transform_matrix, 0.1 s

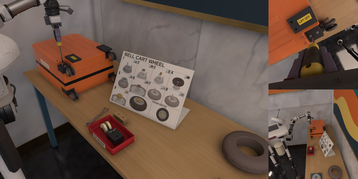R 754 110 355, 0 1 -100, -69 -72 -1, 33. Base. Camera -142 -635 745, 79 28 -55, 33 -94 0
matrix: 0.723 -0.691 0.000 0.754 -0.691 -0.723 0.008 0.110 -0.006 -0.006 -1.000 0.355; gripper: 0.033
base: 0.000 0.000 0.000

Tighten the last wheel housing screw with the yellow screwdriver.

matrix: 0.972 -0.237 -0.004 0.755 -0.236 -0.972 0.007 0.114 -0.006 -0.006 -1.000 0.355; gripper: 0.001
